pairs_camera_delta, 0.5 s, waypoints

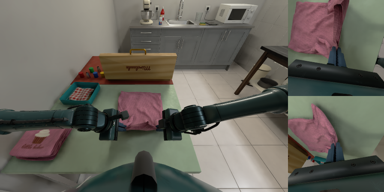R 67 144 498, -36 39 85, 0 91 -41, 3. L -93 144 499, 36 39 85, 0 91 -41, 4. Base. Head 0 43. Camera 1348, 0 -73 -68

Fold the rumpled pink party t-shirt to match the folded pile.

R: position x=+0 y=+50 z=-15 rotation rx=-3.8 ry=+0.0 rz=+0.0 grip=+1 | L: position x=+0 y=+50 z=-15 rotation rx=-3.8 ry=+0.0 rz=+0.0 grip=-1 | base forward=+0 left=+0 turn_left=+0.0
